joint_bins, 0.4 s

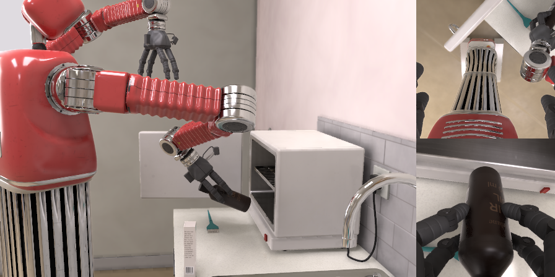R joints 84 45 -113 125 -144 96 30, 467 -277 128, 50 -43 -75, -56 -82 11, 31, tips 19 -23 145, 18 24 145, -18 25 145, -18 -26 145. L joints 128 10 -92 87 -54 97 -12, 398 -35 508, 0 0 -100, 0 -100 0, 126, tips 18 74 147, 18 -74 147, -18 -74 147, -18 74 147. Torso joints 534. Camera -431 -1082 506, 71 69 -16, 70 -72 0

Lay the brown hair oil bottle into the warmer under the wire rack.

121 127 132 123 118 131 152 33 128 128 128 128 128 128 128 128 128 128 128 128 128 128 128 128 128 128 128 255 128 128 128 128 128 128 128 128 128 128 128 128 128
